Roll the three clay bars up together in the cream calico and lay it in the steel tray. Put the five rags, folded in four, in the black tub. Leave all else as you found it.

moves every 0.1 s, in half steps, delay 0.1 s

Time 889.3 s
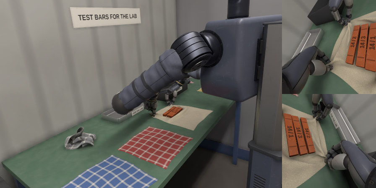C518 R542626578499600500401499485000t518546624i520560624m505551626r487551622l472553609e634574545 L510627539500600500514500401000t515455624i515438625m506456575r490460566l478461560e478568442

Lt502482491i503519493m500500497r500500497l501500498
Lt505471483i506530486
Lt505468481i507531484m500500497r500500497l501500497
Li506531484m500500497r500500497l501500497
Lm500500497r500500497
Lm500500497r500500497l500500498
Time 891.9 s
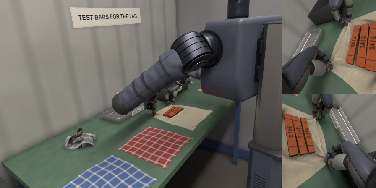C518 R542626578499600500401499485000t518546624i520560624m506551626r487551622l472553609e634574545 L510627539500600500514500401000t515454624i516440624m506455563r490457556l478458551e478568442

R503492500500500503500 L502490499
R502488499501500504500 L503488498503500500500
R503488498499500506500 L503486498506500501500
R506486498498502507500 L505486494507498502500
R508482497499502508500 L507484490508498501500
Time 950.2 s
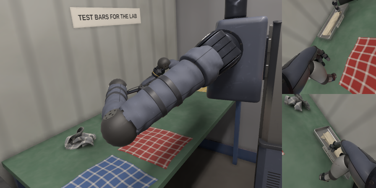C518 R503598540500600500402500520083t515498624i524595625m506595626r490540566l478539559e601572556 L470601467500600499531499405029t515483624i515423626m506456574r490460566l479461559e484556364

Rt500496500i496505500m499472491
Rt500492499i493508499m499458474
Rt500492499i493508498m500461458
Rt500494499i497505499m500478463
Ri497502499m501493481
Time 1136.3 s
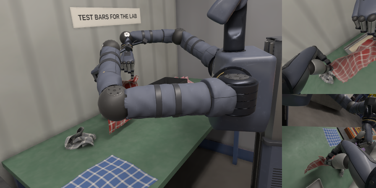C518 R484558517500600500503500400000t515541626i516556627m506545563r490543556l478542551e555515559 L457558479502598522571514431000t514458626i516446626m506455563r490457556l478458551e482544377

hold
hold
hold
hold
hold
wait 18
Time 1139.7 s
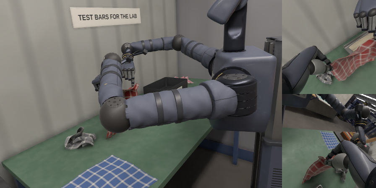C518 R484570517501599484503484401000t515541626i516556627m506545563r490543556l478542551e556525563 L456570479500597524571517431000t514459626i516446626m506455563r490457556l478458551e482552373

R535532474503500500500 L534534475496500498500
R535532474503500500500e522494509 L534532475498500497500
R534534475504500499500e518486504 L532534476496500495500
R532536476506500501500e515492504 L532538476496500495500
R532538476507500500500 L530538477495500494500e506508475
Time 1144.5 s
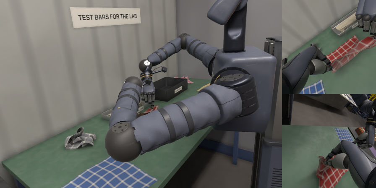C518 R507597500500600500503500400000t515541626i516556627m506545563r490543556l478542551e565524567 L479596462512598513572500430000t514458626i516446626m506455563r490457556l478458551e487562358

hold
hold
hold
hold
hold
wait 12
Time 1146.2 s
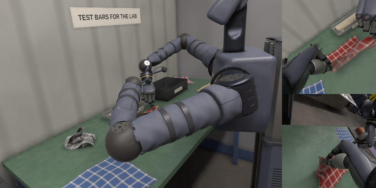C518 R507597500500600500503500400000t515541626i516556627m506545563r490543556l478542551e565524567 L479596462512598513572500430000t514458626i516446626m506455563r490457556l478458551e487562358

hold
hold
hold
hold
hold
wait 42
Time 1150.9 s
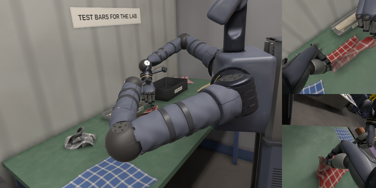C518 R507597500500600500503500400000t515541626i516556627m506545563r490543556l478542551e565524567 L479596462512598513572500430000t514458626i516446626m506455563r490457556l478458551e487562358

hold
hold
hold
hold
hold
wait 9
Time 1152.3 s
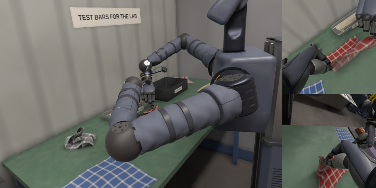C518 R507597500500600500503500400000t515541626i516556627m506545563r490543556l478542551e565524567 L479596462512598513572500430000t514458626i516446626m506455563r490457556l478458551e487562358

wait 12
R492508506 L492508506495500496500
R484516512 L484516512492500493500
R476522518500502500500e482500493 L476522518490500490500
R473526520e480494490 L472526519489500488500
R472528523501502502500e482502493 L470528517488500487500
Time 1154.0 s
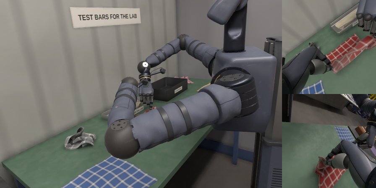C518 R504600503500600500502500400000t515541626i516556627m506545563r490543556l478542551e563524566 L477599464517598508572493431000t514458626i516446626m506455563r490457556l478458551e486562363

R474528522 L472530519488500487500
R473528520500504500500 L473528520489500488500
R474526519 L474526519489500488500
R478524517500504500500 L478524517488500491500
R481522514501504502500e483498490 L481522514490500493500
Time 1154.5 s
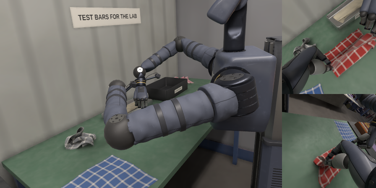C518 R497607508500600500500500400000t515541626i516556627m506545563r490543556l478542551e558527565 L469607469529596497570477432000t514458626i516446626m506455563r490457556l478458551e483563374

R482522513501504502500e479490486 L482520513490500493500
R482520513501504502500e483492488 L481520512490500493500
R484520512500504500500e484496489 L482520513490502493500
R484518512500504500500e484496489 L484520515491502494500
R487518510500506500500e483494488 L484518512492500496500
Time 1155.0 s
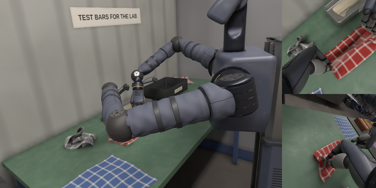C518 R492613512500600500496500400000t515541626i516556627m506545563r490543556l478542551e553527562 L465613472536592487567465434000t513458626i516446626m506455563r490457556l478458551e483564384

R489518508500506500500e484496489 L484518509492500496500
R490516507500506500500e486500491 L486520511494500495500
R489516508501506502500e488498491 L485522514494500495500
R490516507501508502500e488498491 L482522513495500496500
R492514506500508500500e491494492 L484518512495500496500
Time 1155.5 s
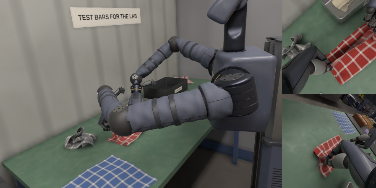C518 R489618515500600500491500400000t515541626i516556627m506545563r490543556l478542551e549526559 L461618475540589480565457437000t513458626i516446626m506455563r490457556l478458551e483564393

R495510504500506500500e492496493 L487516510
R495508504500504500500e494500495 L490512507498500497500
hold
L498502501
hold
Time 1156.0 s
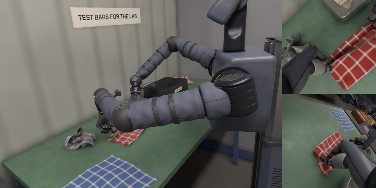C518 R487621516500600500486500401000t515541626i516556627m506545563r490543556l478542551e547525558 L457622478543587477563453438000t513458626i516446626m506455563r490457556l478458551e484565400

hold
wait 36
Rt501516495i502484495m500500501r500500501l500500501
Rt501502498i501496498m500499505r500498503l500500503
R501498502500502500500t500487499i499511499m500500507r500498506l501498506
R501498504t500483499i499515499m500501507r500498508
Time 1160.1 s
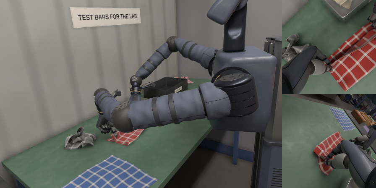C518 R487621516500600500486500401000t515540626i516556626m506544566r490541558l478542553e547525558 L457622478543587478563453438000t513458626i516446626m506455563r490457556l478458551e484565400

R501498504500502500500t500482499i499516499m500500506l500499503
R500498503t500490499i499508499m500499504r500500504l500500502
R500498503500502500500i500502500m500499503
R501498504t500499500l500500502e508504507
R501496504500502500500e509506508
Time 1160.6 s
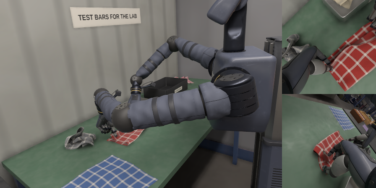C518 R487620517500600500484500401021t515522624i515572625m506544574r490540566l478540558e548525558 L457622478543587478563453438000t513458626i516446626m506455563r490457556l478458551e484565400

R502496506500504500500e509504508
R503490508500506500500l501499501e516500511
R506484508500506500500e520498513
R508476514500510500500e526496515
R509470516500512500500e533494518
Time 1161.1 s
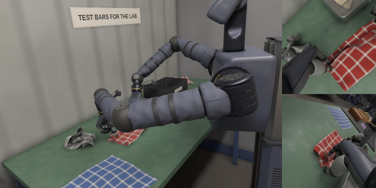C518 R488617519500600500479500402021t515522624i515571625m506543574r490540566l479539560e552526561 L457622478543587478563453438000t513458626i516446626m506455563r490457556l478458551e484565400

R510468517500514500500e538488517
R512468516500516500500
R515472514500520500500
R520474513500524500500e544486515
R526476511500528500500e552486516
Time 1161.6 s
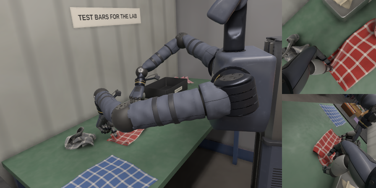C518 R491609523500600500464500407021t515522624i515571625m506543574r490540566l479539560e561522565 L457622478543587478563453438000t513458626i516446626m506455563r490457556l478458551e484565400

R530476510502530499500e554480512
R532476506502532499500
R530478503500530500500
R524484502500524500500e541484504
R518488504500520500500e534492505
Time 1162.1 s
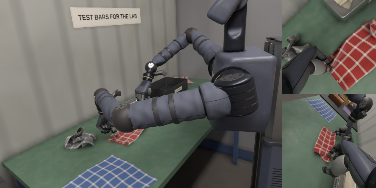C518 R499603525500600500439500420021t515522624i515571625m506543574r490540566l479539560e575516568 L457622478543587478563453438000t513458626i516446626m506455563r490457556l478458551e484565400

R511494502
hold
hold
hold
hold
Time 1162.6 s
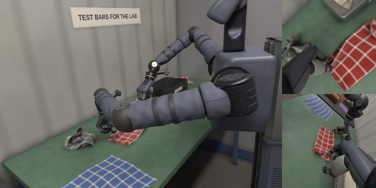C518 R501602525500600500434500425021t515522624i515571625m506543574r490540566l479539560e580515568 L457622478543587478563453438000t513458626i516446626m506455563r490457556l478458551e484565400

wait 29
R500496500 L500496500
R500488500e500488500 L500488500e500486500
R500474500e500474500 L500474500e500472500
R500462500e500462500 L502462499e500462500
R502452499e502456499 L502452499e499456498
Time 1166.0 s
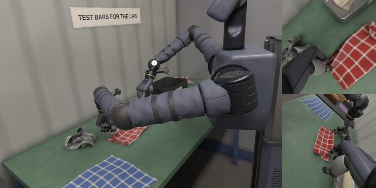C518 R501599526500600500434500425021t515522624i515571625m506543574r490540566l479539560e580512568 L457619478543587478563453438000t513458626i516446626m506455563r490457556l478458551e484562400

R500450500e504456499 L500450500e499454498
R500456500e503460500 L500456500e500458500
R500460500e500460500 L500460500e500460500
R500460500e500460500 L500460500e500460500
R500460500e500460500 L500460500e500460500
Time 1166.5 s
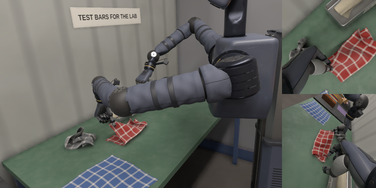C518 R501587526500600500434500425021t515522624i515571625m506543574r490540566l479539560e581501568 L457607478543587478563453438000t513458626i516446626m506455563r490457556l478458551e484551400

R500460500e500460500 L502458499e500460500
R502460499e500460500 L502460499e500462500
R502462499e498460501 L500462500e500462500
R500458500e500458500 L500458500e500458500
R500458500e500458500 L500458500e500458500
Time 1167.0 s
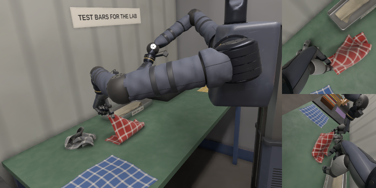C518 R501576526500600500434500425021t515522624i515571625m506543574r490540566l479539560e581490568 L457596478543587477563453438000t513458626i516446626m506455563r490457556l478458551e484540399

R500462500e497460500 L500462500e500460500
R500470500e496464501 L500470500e501464502
R500482500e496474501 L500482500e501476502
Re498490501
hold
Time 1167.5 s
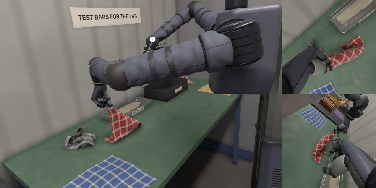C518 R501567526500600500434500425021t515522624i515571625m506543574r490540566l479539560e580480568 L457587478543588478563453438000t513458626i516446626m506455563r490457556l478458551e484530400

hold
hold
hold
hold
hold
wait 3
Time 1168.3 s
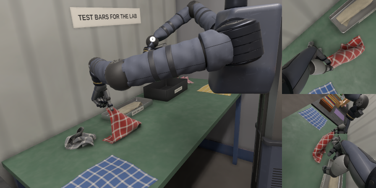C518 R501567526500600500434500425021t515522624i515571625m506543574r490540566l479539560e580480568 L457587478543587478563453438000t513458626i516446626m506455563r490457556l478458551e484530400

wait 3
L506480501505502506500
L512458503511504514500
L518442504516504518500
L521434504517504520500
L522428506520504523500
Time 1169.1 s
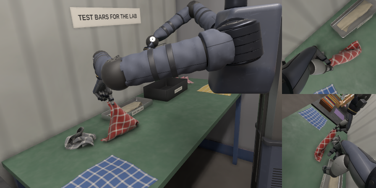C518 R501567526500600500434500425021t515522624i515571625m506543574r490540566l479539560e580480568 L460578479533593484566466433000t513458626i516446626m506455563r490457556l478458551e483528394

L523426508521506522500
L520426507520506520500e496476465
L516428505519506518500e497474470
L514428502517506520500e498476471
L514426502516506518500e499474478
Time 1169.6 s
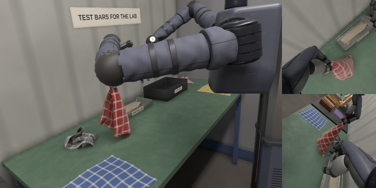C518 R501567526500600500434500425021t515522624i515571625m506543574r490540566l479539560e580480568 L464559481513599501567492426000t513459626i516446626m506455563r490457556l478458551e482522383

L514426502516504515500e499474476
L511426502516504515500
L508436501514504512500
L506452501510504510500
L504476499
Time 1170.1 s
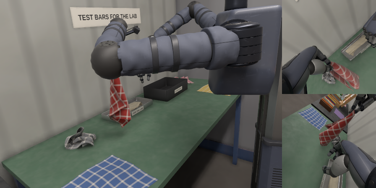C518 R501567526500600500434500425021t515522624i515571625m506543574r490540566l479539560e580481568 L467540482499599515563512423000t513459626i516447626m506455563r490457556l478458551e482515378

L500492500
hold
L500500500
hold
hold
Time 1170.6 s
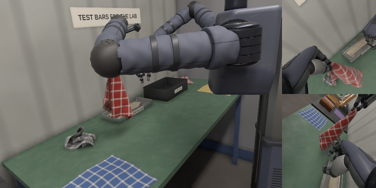C518 R501567526500600500434500425021t515522624i515571625m506543574r490540566l479539560e580481568 L467538482498599516563514423000t513459626i516447626m506455563r490457556l478458551e482514377

hold
hold
hold
hold
hold
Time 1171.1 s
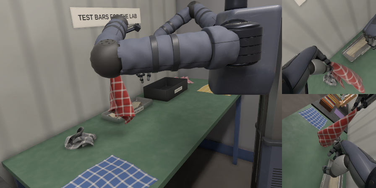C518 R501567526500600500434500425021t515522624i515571625m506543574r490540566l479539560e580481568 L467538482498599516563514423000t513459626i516447626m506455563r490457556l478458551e482514377

hold
hold
hold
hold
hold
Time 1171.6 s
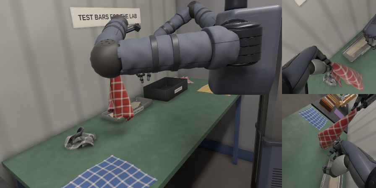C518 R501567526500600500434500425021t515522624i515571625m506543574r490540566l479539560e580481568 L467538482498599516563514423000t513459626i516447626m506455563r490457556l478458551e482514377

hold
hold
hold
hold
hold
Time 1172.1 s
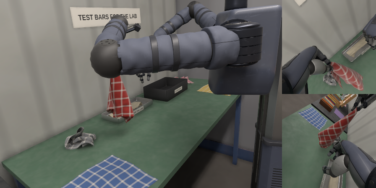C518 R501567526500600500434500425021t515522624i515571625m506543574r490540566l479539560e580481568 L467538482498599516563514423000t513459626i516447626m506455563r490457556l478458551e482514377

hold
hold
hold
hold
hold
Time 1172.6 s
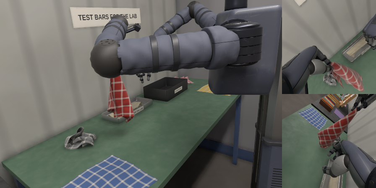C518 R501567526500600500434500425021t515522624i515571625m506543574r490540566l479539560e580481568 L467538482498599516563514423000t513459626i516447626m506455563r490457556l478458551e482514377

hold
hold
hold
hold
hold
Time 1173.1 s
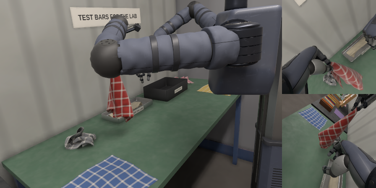C518 R501567526500600500434500425021t515522624i515571625m506543574r490540566l479539560e580481568 L467538482498599516563514423000t513459626i516447626m506455563r490457556l478458551e482514377

hold
hold
hold
hold
hold
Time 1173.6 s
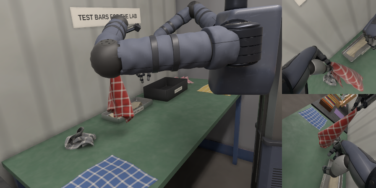C518 R501567526500600500434500425021t515522624i515571625m506543574r490540566l479539560e580481568 L467538482498599516563514423000t513459626i516447626m506455563r490457556l478458551e482514377

hold
hold
hold
hold
hold
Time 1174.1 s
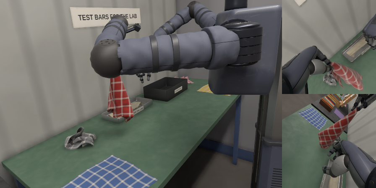C518 R501567526500600500434500425021t515522624i515571625m506543574r490540566l479539560e580481568 L467538482498599516563514423000t513459626i516447626m506455563r490457556l478458551e482514377

hold
hold
hold
hold
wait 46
L497500500500494500500
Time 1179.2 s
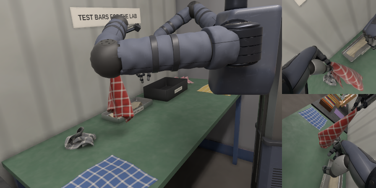C518 R501567526500600500434500425021t515522624i515571625m506543574r490540566l479539560e580481568 L467538482498599516563514423000t513459626i516447626m506455563r490457556l478458551e482514377

L496498501500486500500
L494498499500480500500
L494498499500476500500
L494496499501474502500
L494496499501472502500
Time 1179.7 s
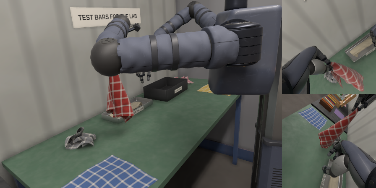C518 R501567526500600500434500425021t515522624i515571625m506543574r490540566l479539560e580481568 L465538482496599516573514433000t513459626i516447626m506455563r490457556l478458551e481513379

L492496499500470500500
L490496500500468500500
L490498500500468500500
L492498499500466500500
L492496499500464500500
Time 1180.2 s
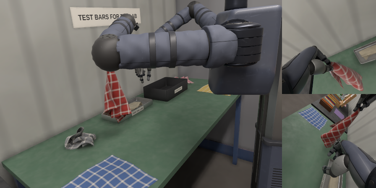C518 R501567526500600500434500425021t515522624i515571625m506543574r490540566l479539560e580481568 L463537482491599514588514456000t514459626i516446626m506455563r490457556l478458551e481511385

L490496500500462500500e502480536
L490498500498462501500
L489498498498462501500
L490496500500464500500
L488496501500462500500e507476540
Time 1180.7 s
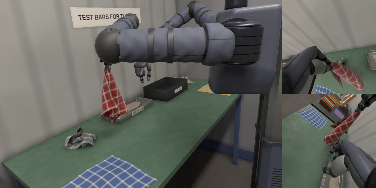C518 R501567526500600500434500425021t515522624i515571625m506543574r490540566l479539560e580480568 L460536481487599510598514489000t514459626i516446626m506455563r490457556l478458551e482508394

L489496498500462500500e509458536
L489496498500464500500e512448533
L490496500500464500500e514456532
L490496500500464500500e516464538
L490498500499466498500e516470538
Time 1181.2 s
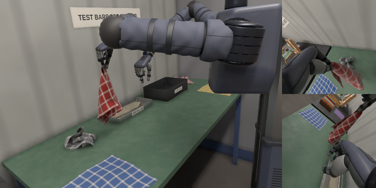C518 R501567526500600500434500425021t515522624i515571625m506543574r490540566l479539560e580480568 L457535481484599506596514523000t514459626i516446626m506455563r490457556l478458551e485498404

L490498500500468500500e516470535
L492496499500470500500e518470534
L492496499500470500500e518476534
L492496499500472500500
L493496500498476501500
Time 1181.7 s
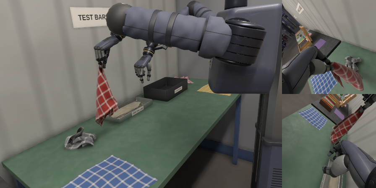C518 R501567526500600500434500425021t515522624i515571625m506543574r490540566l479539560e580480568 L454535481484599501585514551000t515459626i516446626m506455563r490457556l478458551e489491413

L494500499498478501500
L494498499500480500500
L494498499500484500500
L496498498500488500500
hold
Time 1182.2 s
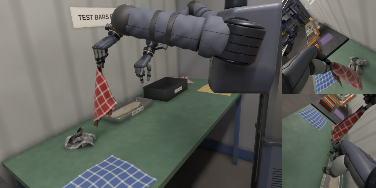C518 R501567526500600500434500425021t515522624i515571625m506543574r490540566l479539560e580480568 L452534481484599497573514567000t515459626i516446626m506455563r490457556l478458551e492492420

L500500500
hold
L500500500
hold
hold
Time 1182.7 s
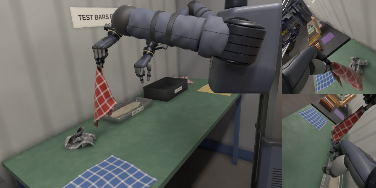C518 R501567526500600500434500425021t515522624i515571625m506543574r490540566l479539560e580480568 L452534481484599497571514569000t515459626i516446626m506455563r490457556l478458551e492492421

hold
hold
hold
hold
R502498503499502498500
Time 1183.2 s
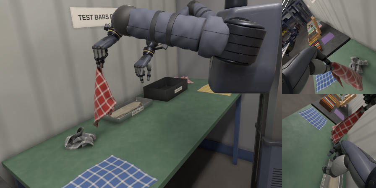C518 R501567526500600500434500425021t515522624i515571625m506543574r490540566l479539560e580480568 L452534481484599497571514569000t515459626i516446626m506455563r490457556l478458551e492492421

R508496511500506497500
R514494519501510494500e524504505
R522494526501512492500e532510509
R526494535500516490500e537512510
R532494539502520489500e544512509
